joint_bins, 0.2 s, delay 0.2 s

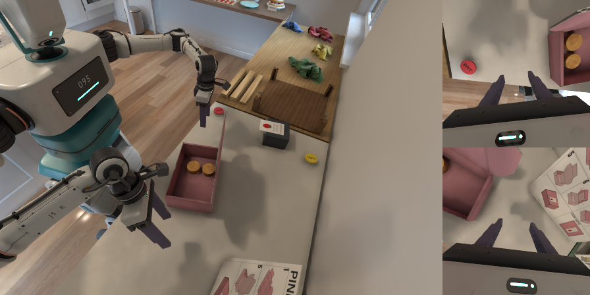R joints 81 58 -71 116 69 -94 28, 500 -281 147, 37 -9 -93, 40 -89 24, 76. L joints 83 47 -77 102 87 -98 57, 465 225 108, 0 -1 -100, 5 -100 1, 66. Torso joints 362. Base. Camera 652 -439 740, -9 63 -77, 97 24 8

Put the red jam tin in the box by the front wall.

128 128 128 128 128 128 128 152 125 143 131 110 126 131 94 132 128 128 128 128
